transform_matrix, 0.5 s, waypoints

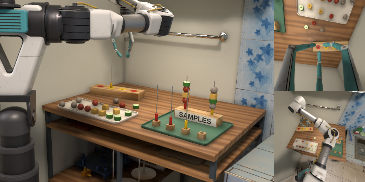R 616 -390 247, 1 0 -100, 86 50 1, 31, tips 0 -22 200, 19 11 200, -19 11 199. Base. Camera -1043 -327 501, 96 -7 -26, -7 -100 2
matrix: -0.503 0.864 0.010 0.616 0.864 0.503 -0.001 -0.390 -0.006 0.008 -1.000 0.247; gripper: 0.031; thumb: 0.000 -0.022 0.200; index: 0.019 0.011 0.200; middle: -0.019 0.011 0.199
base: 0.000 0.000 0.000

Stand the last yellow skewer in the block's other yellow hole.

matrix: -0.429 0.903 -0.002 0.430 0.903 0.429 0.002 -0.485 0.003 -0.001 -1.000 0.258
